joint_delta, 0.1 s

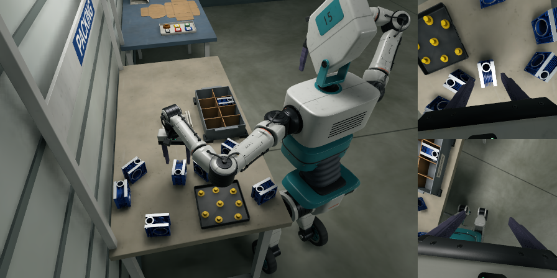R joints 149 41 -110 108 -43 97 -117, 330 -173 329, 0 0 -100, 0 -100 0, 128. L joints 85 115 -78 108 94 -96 -35, 229 586 116, 0 0 -100, 48 88 0, 80. Torso joints 321. Base. Camera -564 810 1038, 65 -30 -70, -44 -90 -1

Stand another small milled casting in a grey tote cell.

R499500499503499498501500 L513499480502492506501500 T502 B500500500
